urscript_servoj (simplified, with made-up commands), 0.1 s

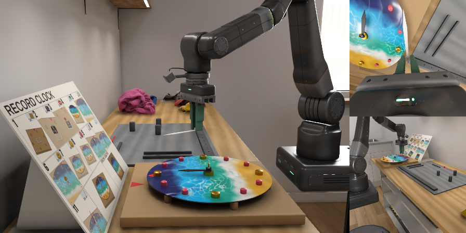R joints -33 33 80 0 68 3, 521 216 135, 0 -1 -100, 49 -87 1, 13. Torso joints 413. Base. Camera 607 1142 344, -2 -98 -19, -100 3 0
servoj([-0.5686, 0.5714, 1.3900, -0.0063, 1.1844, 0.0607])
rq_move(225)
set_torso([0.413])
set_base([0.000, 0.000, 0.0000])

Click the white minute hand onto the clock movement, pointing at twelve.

servoj([-0.6683, 0.6188, 1.3144, -0.0034, 1.2065, 0.3512])
rq_move(238)
set_base([0.000, 0.000, 0.0002])
